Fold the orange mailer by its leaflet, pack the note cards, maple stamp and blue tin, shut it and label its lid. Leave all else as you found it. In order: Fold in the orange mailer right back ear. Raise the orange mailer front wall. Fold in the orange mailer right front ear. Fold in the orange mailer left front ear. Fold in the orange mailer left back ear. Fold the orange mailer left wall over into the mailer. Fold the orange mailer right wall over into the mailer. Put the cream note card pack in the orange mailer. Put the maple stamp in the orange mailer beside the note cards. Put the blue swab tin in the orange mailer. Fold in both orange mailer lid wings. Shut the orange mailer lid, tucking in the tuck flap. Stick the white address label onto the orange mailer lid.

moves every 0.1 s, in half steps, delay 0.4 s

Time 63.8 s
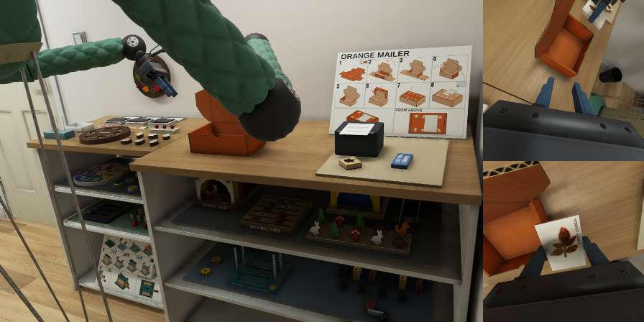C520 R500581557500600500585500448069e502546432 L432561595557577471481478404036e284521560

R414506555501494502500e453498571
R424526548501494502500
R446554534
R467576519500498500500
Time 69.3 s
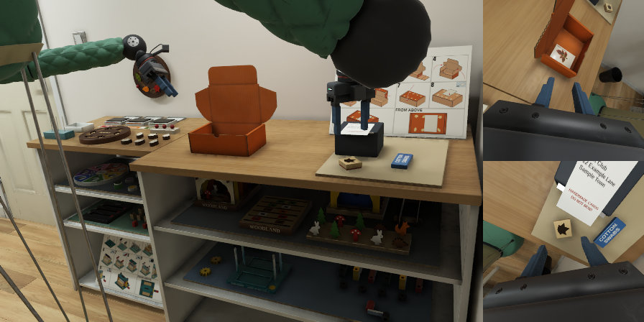C520 R561580501500600500596500526066e536515377 L432561595557577471481478404036e284521560

R494496502
hold
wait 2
R497512500500502500496
R497530500500504500500
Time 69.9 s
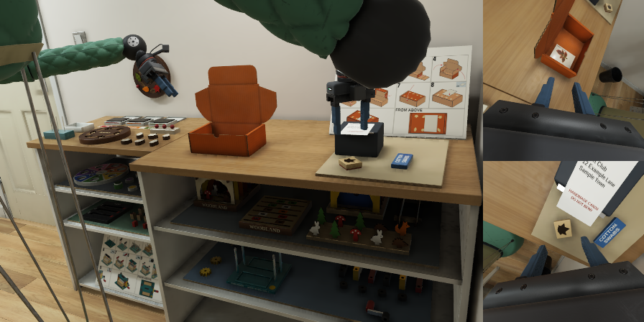C520 R561580501500600500596500526066e536515377 L432561595557577471481478404036e284521560

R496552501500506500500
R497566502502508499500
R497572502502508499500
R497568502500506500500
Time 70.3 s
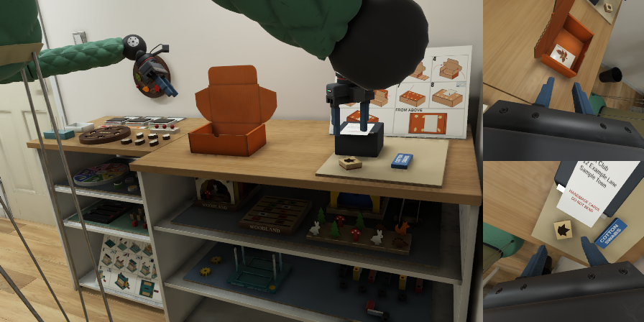C520 R561584502500600500597500525062e535517377 L432561595557577471481478404036e284521561

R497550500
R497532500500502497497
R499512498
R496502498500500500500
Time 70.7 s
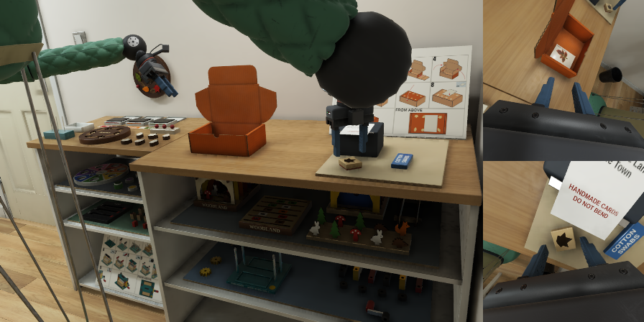C520 R561598502500600500598500520062e532521379 L432561595557577471481478404036e284521561

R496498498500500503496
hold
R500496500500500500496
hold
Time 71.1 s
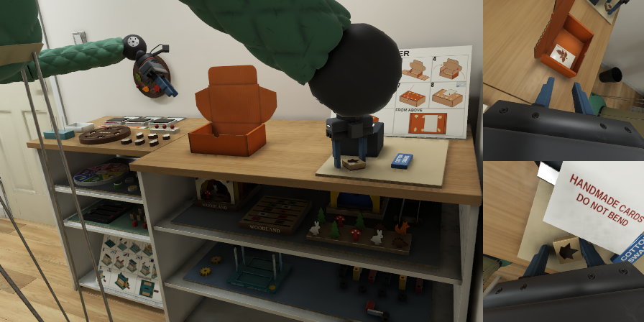C520 R561604502501600500598499519060e530525381 L432561595557577471481478404036e284521561

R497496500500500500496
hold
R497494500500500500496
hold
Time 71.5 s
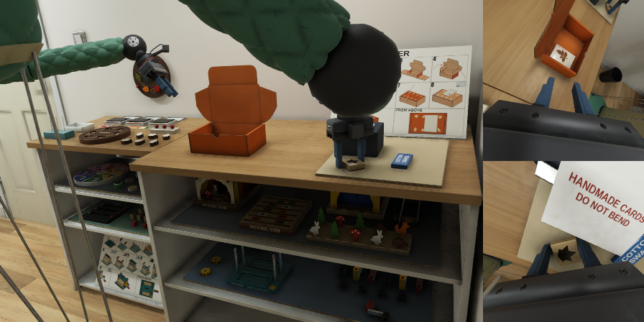C520 R561605502500600500598500519052e530525381 L432561595557577471481478404036e284521561

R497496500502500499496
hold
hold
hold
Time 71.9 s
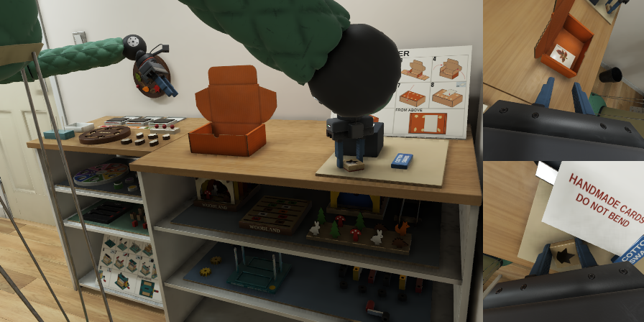C520 R561604502500600500598500519045e530525381 L432561595557577471481478404036e284521561

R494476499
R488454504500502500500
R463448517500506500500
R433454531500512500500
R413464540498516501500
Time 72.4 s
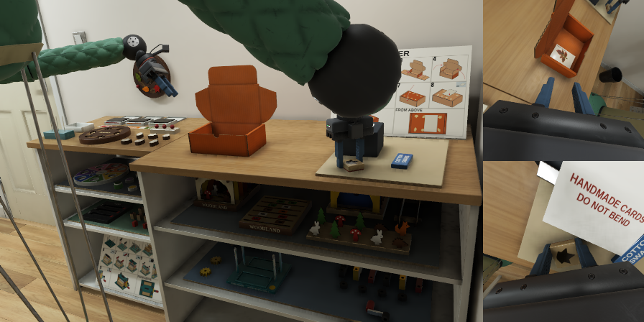C520 R561604502500600500598500519044e530525381 L432561595557577471481478404036e284521561

R405468546498516501500
R404472545500516500500
R406472543500518500500
R404472545500518500500
